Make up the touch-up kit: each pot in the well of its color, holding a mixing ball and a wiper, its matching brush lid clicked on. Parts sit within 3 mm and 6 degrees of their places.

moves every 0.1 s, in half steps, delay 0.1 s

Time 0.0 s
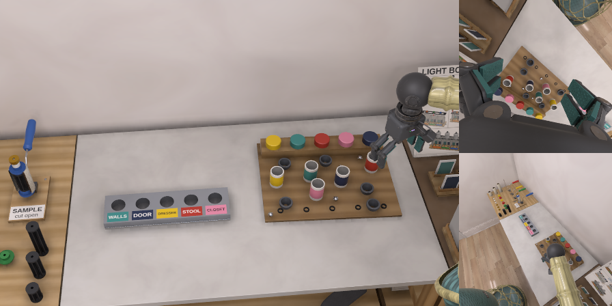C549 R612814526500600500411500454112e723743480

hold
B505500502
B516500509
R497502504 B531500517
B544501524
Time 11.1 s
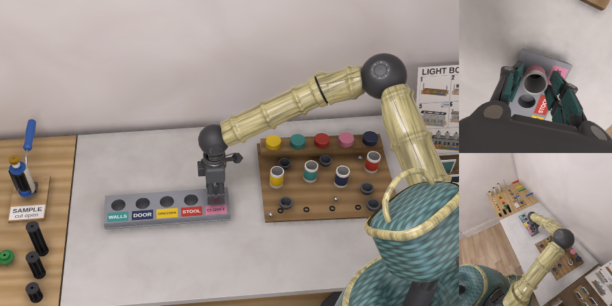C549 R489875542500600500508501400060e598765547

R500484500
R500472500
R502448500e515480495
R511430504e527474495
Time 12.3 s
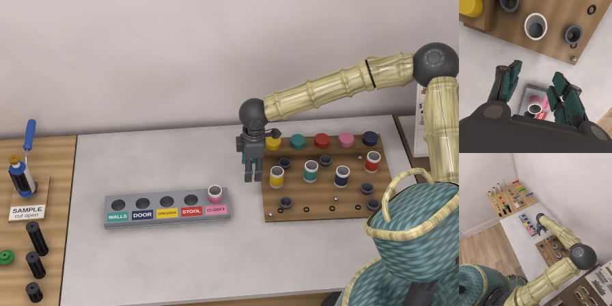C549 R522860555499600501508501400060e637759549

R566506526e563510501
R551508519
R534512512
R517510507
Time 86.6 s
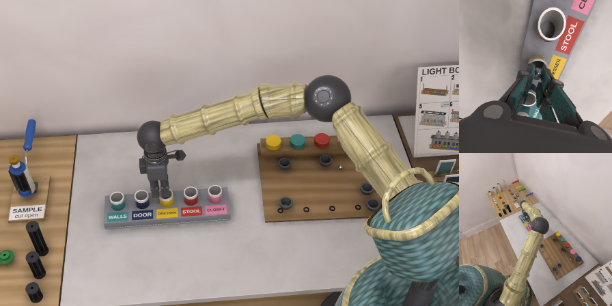C549 R449868539500600500508500400015e561767529

R500502500500500500519
hold
hold
hold
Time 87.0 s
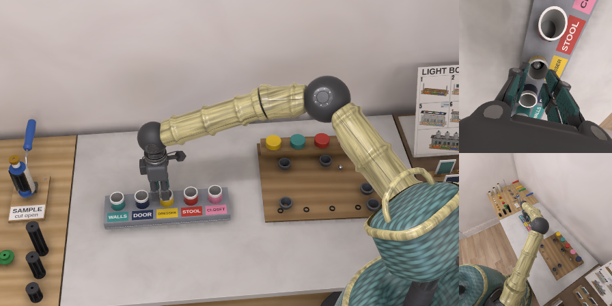C549 R449869539500600500508500400034e561768529

hold
hold
hold
hold
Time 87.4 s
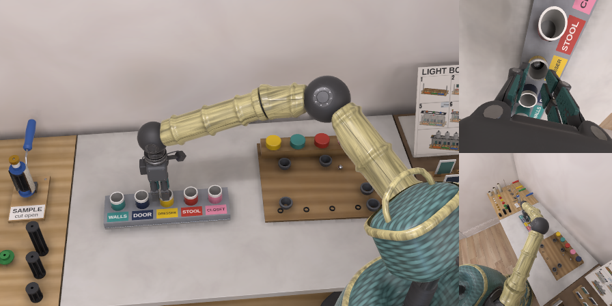C549 R449869539500600500508500400034e561768529

R510492500
R524486502
R551482509e549476521
R581488512e572470531
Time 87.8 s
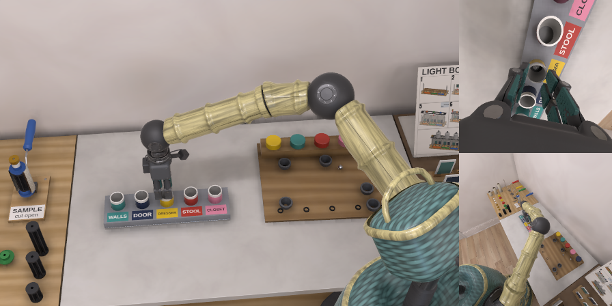C549 R454867539500600500508500400034e566764531

R601492516e588462532
R609494515e594462531
R609494515e594468529
R609498517e595472525
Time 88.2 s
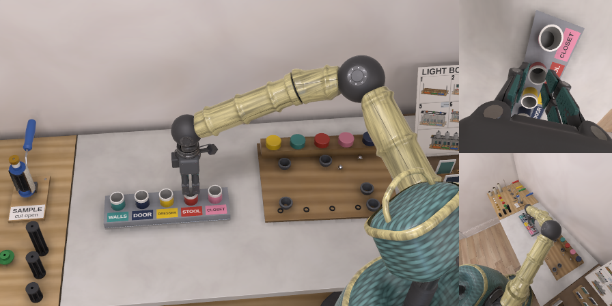C549 R477865543499600501508501400034e587756538

R611500518e596476521
R611500516e596478517
R611500516e597482515
R611500516e599484514
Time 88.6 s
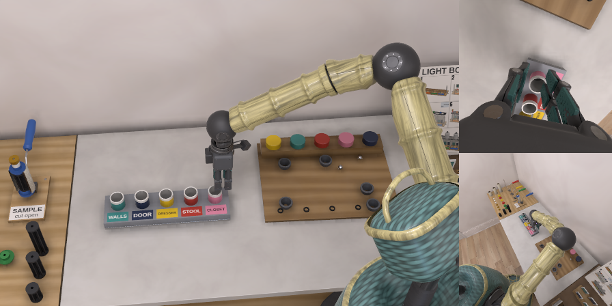C549 R501865547499600500508500400034e608751542

R611500518e600488510
R611500518e603492506
R609498517e603494504
R609500515e604498500
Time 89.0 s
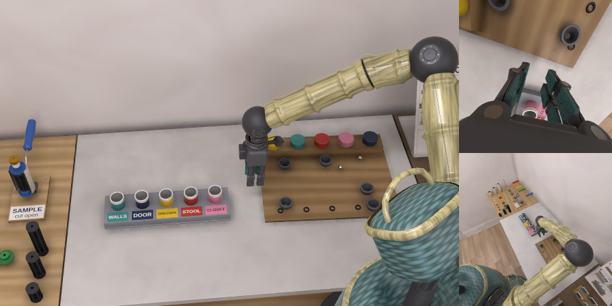C549 R525865551499600500508500400034e631749544

R609500515e604502496
R611500518e609506493
R611498518e610510489
R609500517e608514487
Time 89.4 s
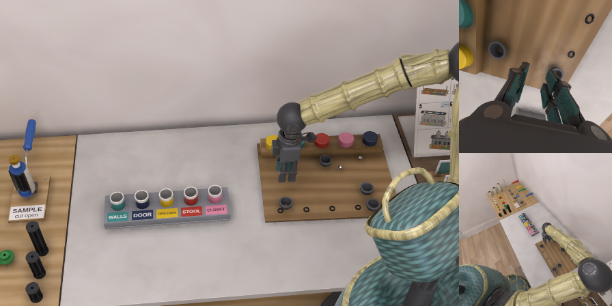C549 R549865554499600500508500400034e655750542

R609502517e611520483
R607506517e609526479
R601514516e603530478
R593520516e591536480
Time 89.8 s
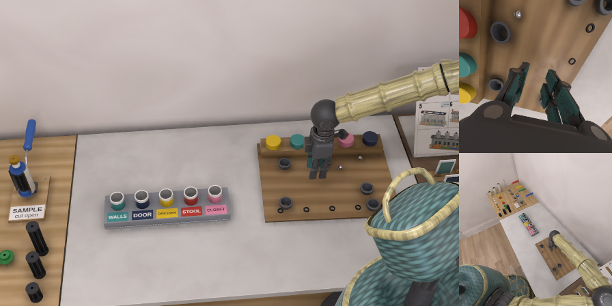C549 R573867558499600500508500400034e680756538

R573528513
R553534509
R528530505
R510522502
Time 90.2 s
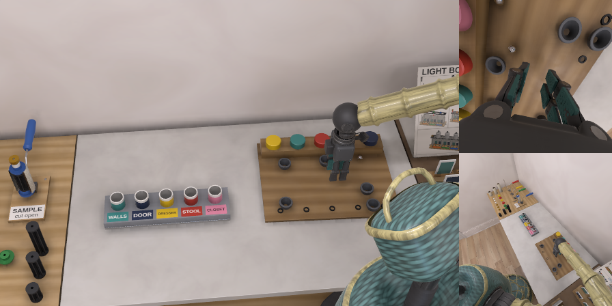C549 R585874560500600500508500400034e691762536

hold
R500502500500500500500
hold
hold
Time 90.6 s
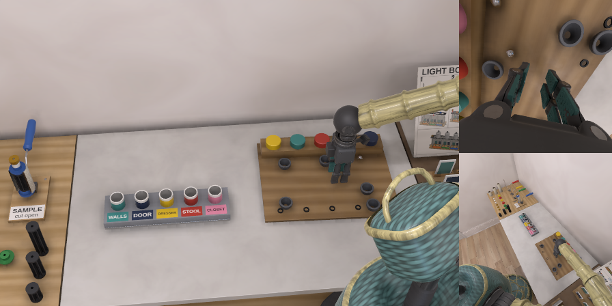C549 R586875560500600500508500400034e691763536

R498498500
hold
hold
hold
R500500500500490500500
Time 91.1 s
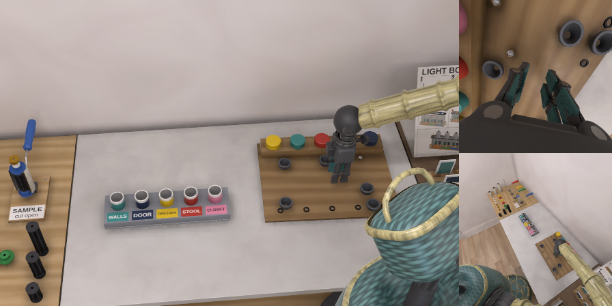C549 R585875560500600500508500400034e690763536

R502500502500480500500
R503500507500470500500e510514502
R505498509500462500500
R506500509500452500500
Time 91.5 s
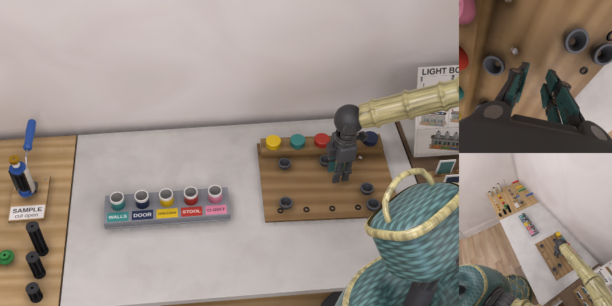C549 R586875562500600500529500404034e692765537

R506500509500444500500
R506500511500442500500e514520502
R506500513502442500500e514520502
R506500513502442500500e512516502
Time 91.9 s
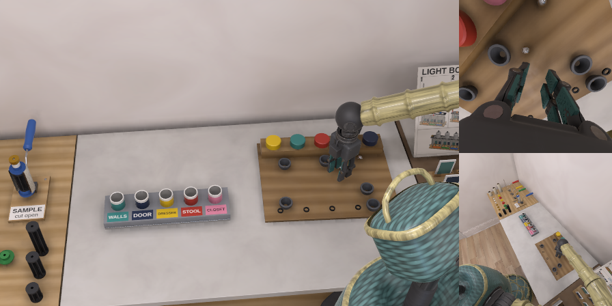C549 R588875564500600500566500425034e694769537

R506498511500442500500e512514500
R506498509500442500500e510514500
R506500511500442500500e510514500
R506500511502440500500e510514500
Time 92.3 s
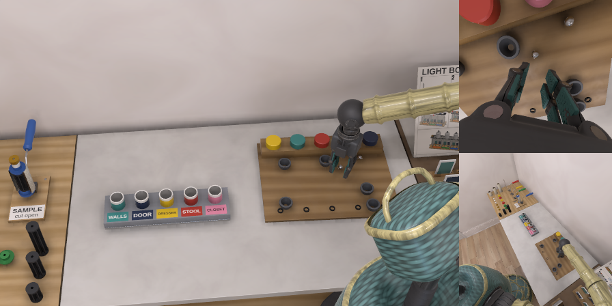C549 R589875567500600500592500460034e697772537

R506500511502440500500e510514500
R506498511500442500500e508512499
R506498511500444500500e508512499
R506498511500446500500e508512499
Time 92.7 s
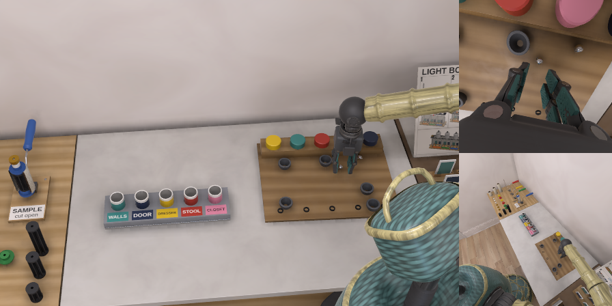C549 R591875570500600500600500504034e699775537

R506498509502448500500
R505500509502456500500
R503500507500468500500
R501500504500478500500
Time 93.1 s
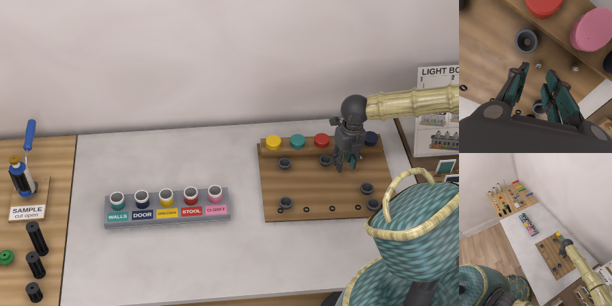C549 R592875572500600500593500536034e700776537

R500500502500486500500
R500498500
hold
hold
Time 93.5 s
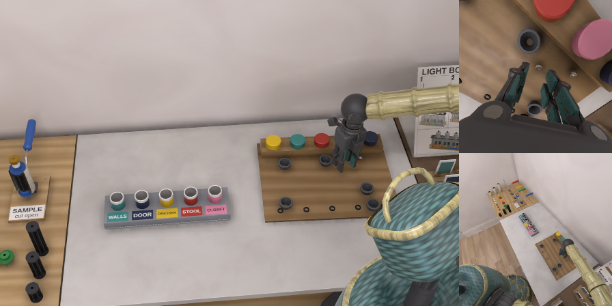C549 R592875572500600500591500542034e700776537

hold
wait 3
R500510500
R500520502
R500530502
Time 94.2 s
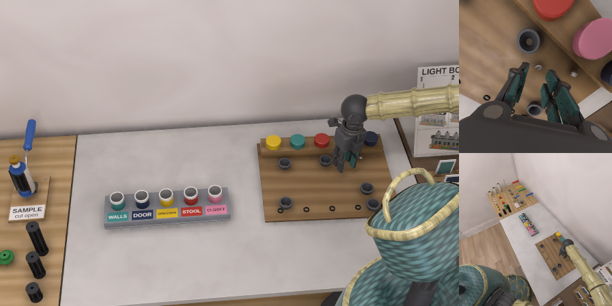C549 R592877572500600500591500542034e699777537

R500536500e494514509
R500528500
R500518500500500500478
R498508500
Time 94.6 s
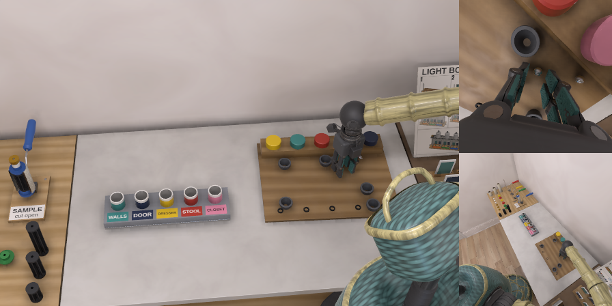C549 R593883573500600500591500542032e698779539

hold
R500500498
hold
hold
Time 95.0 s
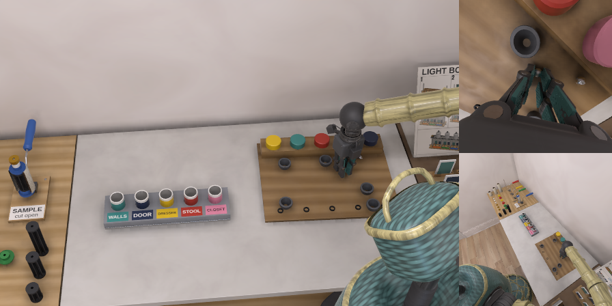C549 R592884573500600500591500542015e698779539

hold
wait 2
R498486500
R496470499
R489442496500504500500
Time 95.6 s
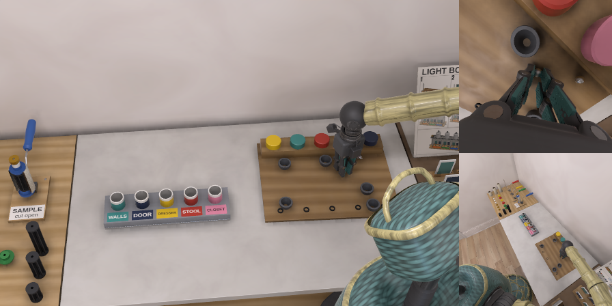C549 R592881573500600500591500542015e698778538

R475424492500512500500e495472493
R448422485500522500500e467456502
R424434480500532498500e435442513
R407452477500542498500
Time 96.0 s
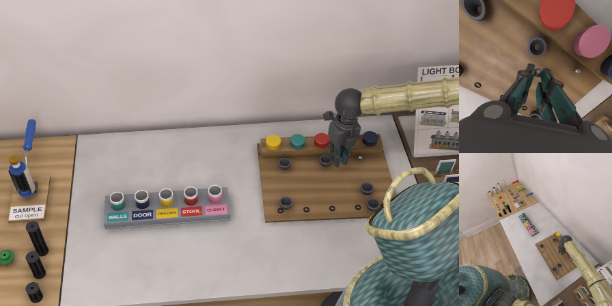C549 R582865570500600500596500527015e691768539

R397470472500546500500
R395486471500546500500
R391492472500548500500e387456518
R391498472500548502500
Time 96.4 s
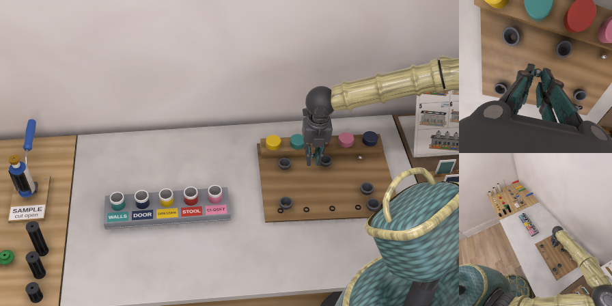C549 R559861564501600500600499492015e667756543

R393500473500548502500
R393500473500548502500
R391500472500546502500e388476500
R391500472500548500500e387482496
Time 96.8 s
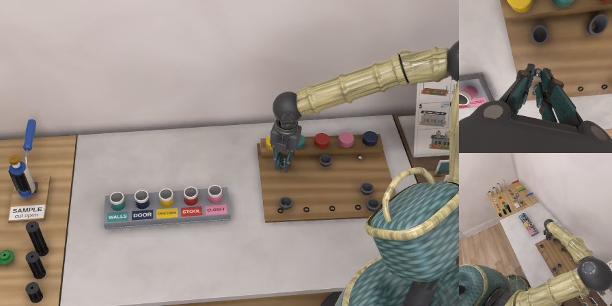C549 R535861558500600500590500457015e642748543

R395500473500548500500e388482490
R393500473500548502500e387482484
R391500472502546502500e390486480
R391500472502546500500e390490476
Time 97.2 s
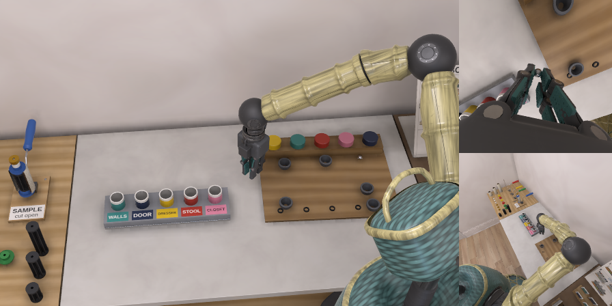C549 R512861552500600500569500428015e616745540

R395500473500548500500
R395500475500548502500
R393498475502546502500
R395498473502544502500e403506464
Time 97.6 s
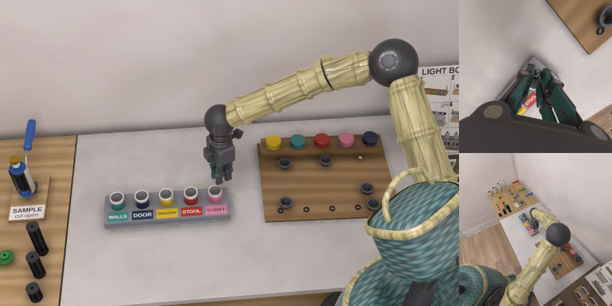C549 R488861546500600500540500408015e592744532

R403500475500542500500e412514468
R420500480500536500500
R438500485502528502500
R459498491502518502500
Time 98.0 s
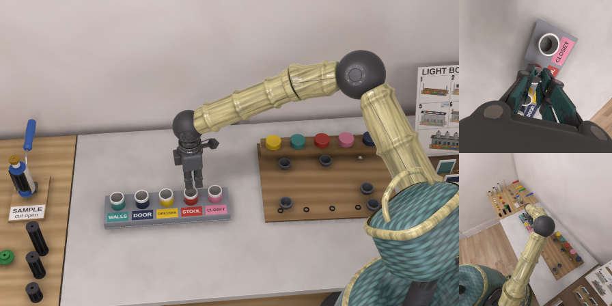C549 R470861541501600500513500401015e575746525

R477498494500510502500
R490500498500506502500
hold
hold
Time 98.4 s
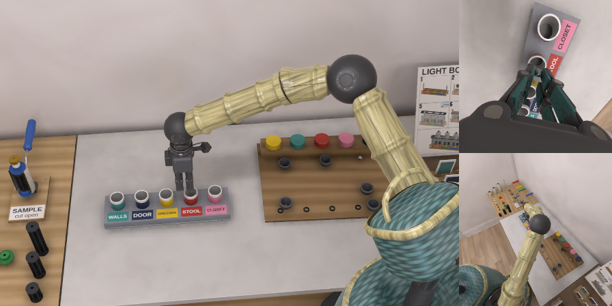C549 R467861540500600500508500400015e573747524

hold
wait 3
R502508500
R502518500
R502528502
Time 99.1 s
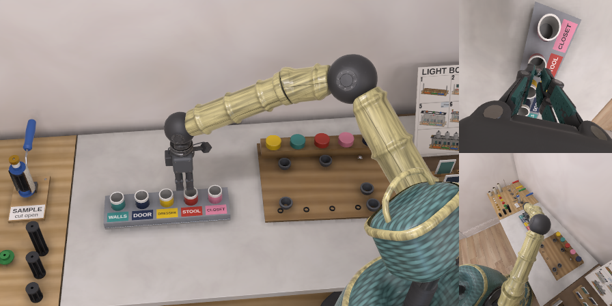C549 R467862540500600500508500400015e572747524

R502532502
R502526500
R500518498
hold
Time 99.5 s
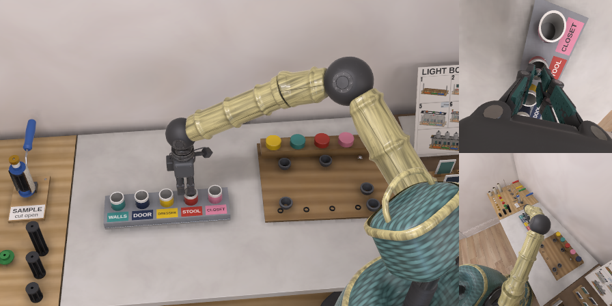C549 R467868540500600500508500400015e571750525

R500502500500500500519
hold
hold
hold
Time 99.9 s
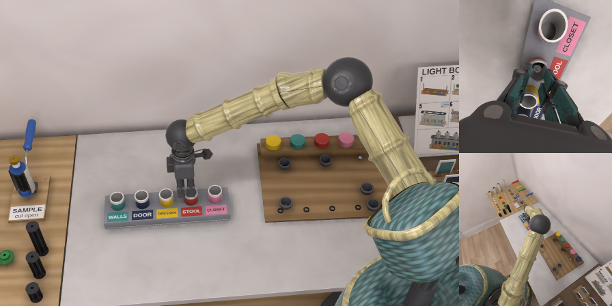C549 R467869540500600500508500400034e571750525

hold
hold
hold
hold
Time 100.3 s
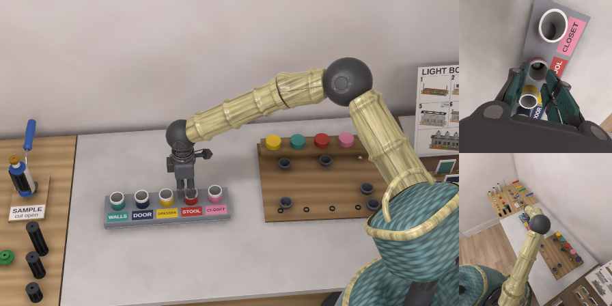C549 R467869540500600500508500400034e571750525

R508492501500496500500e511498506
R522484504500492500500e525492510
R549482513500486500500e547484519
R575488522500476500500e570482527
